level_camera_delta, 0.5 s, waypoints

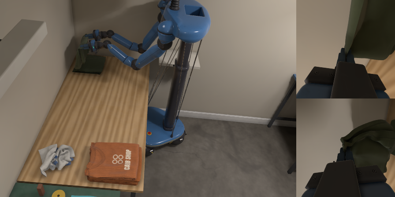R -455 1166 2123, -97 23 4, 23 97 0, 7. L -461 1166 1931, -97 23 3, 23 97 0, 8. Base. Camera 1479, 7 66 75, 100 -10 0

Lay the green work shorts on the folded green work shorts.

R440508574500500503497 L440509572500501503497 B500500500
